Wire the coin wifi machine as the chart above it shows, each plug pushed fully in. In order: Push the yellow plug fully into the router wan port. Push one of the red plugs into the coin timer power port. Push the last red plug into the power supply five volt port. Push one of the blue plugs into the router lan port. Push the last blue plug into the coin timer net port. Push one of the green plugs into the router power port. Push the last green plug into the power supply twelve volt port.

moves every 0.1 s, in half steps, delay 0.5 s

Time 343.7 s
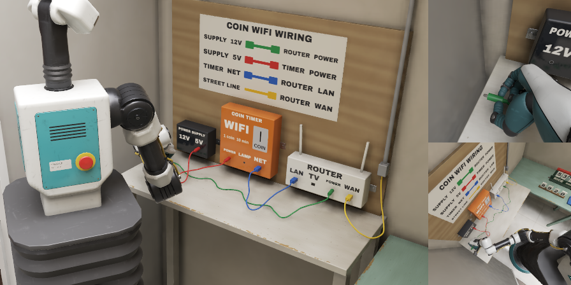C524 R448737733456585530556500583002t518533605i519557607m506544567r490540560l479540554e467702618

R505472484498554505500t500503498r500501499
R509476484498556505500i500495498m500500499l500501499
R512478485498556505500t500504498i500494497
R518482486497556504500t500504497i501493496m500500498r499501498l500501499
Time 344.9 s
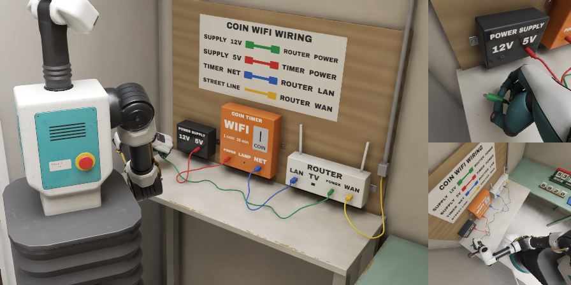C524 R454728729483583552598507520001t518534606i519556608m506545563r490543556l478542551e452703620

R527494504497556504500m500500501r500500501l501500501
R526496511497546504500m500500502
R527500517499528503500r500500501
R525502516501512502500
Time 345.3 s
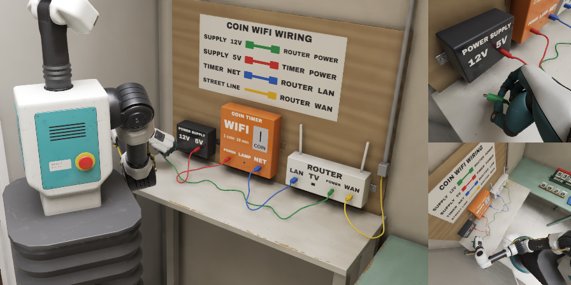C524 R461727727504584554596511476001t518534606i519556608m506545563r490543556l478542551e446697631

R517500511500504500500
R510496506
hold
hold
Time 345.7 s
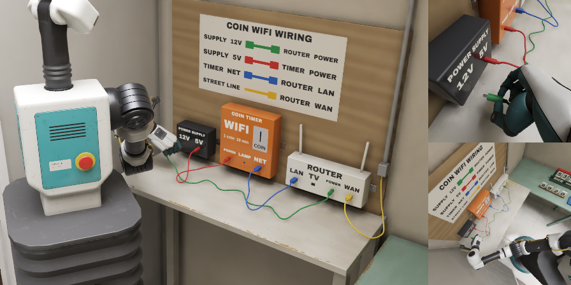C524 R467726729519585550584513447002t518534606i519557608m506545564r490542557l478542552e444690640

hold
hold
hold
R500496496
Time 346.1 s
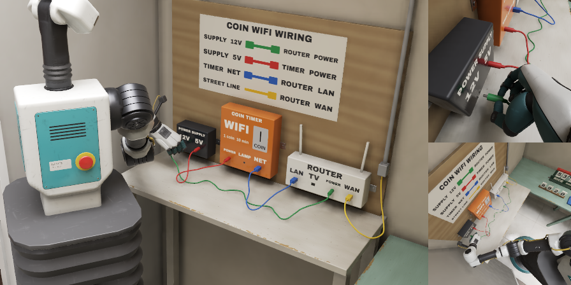C524 R471727732521585548580513442002t518534606i519557608m506545565r490542557l478542552e444686644

hold
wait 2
R500496500502504499500
R502494504505508497500
R503494505
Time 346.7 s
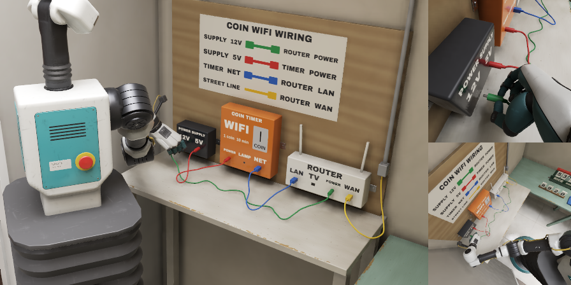C524 R471727732521585548581513442002t518534606i519557608m506545565r490542557l478542552e444686644

R506496506
R506496506
R505496504
R504496503
R504496503
